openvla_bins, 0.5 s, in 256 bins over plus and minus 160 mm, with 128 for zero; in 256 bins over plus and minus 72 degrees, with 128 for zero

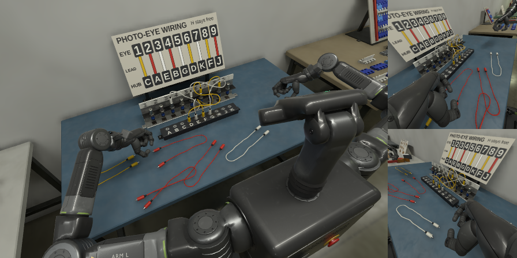R 399 -135 933, -24 88 42, -78 -43 45, 9, tips 17 30 107, 18 64 107, 7 44 74, -10 40 66, -21 39 60. L -163 78 782, 51 63 58, -18 74 -65, 9, tips 18 -30 106, 18 -64 108, 7 -43 74, -10 -40 66, -21 -39 60. Base. Camera 785, -6 -67 -74

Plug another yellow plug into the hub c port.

127 128 127 128 128 128 24 128 128 128 128 128 128 128 128 128 128 128 128 128 128 128 127 129 128 128 128 128 26 128 128 128 128 128 128 128 128 128 128 128 128 128 128 128 118 219 128
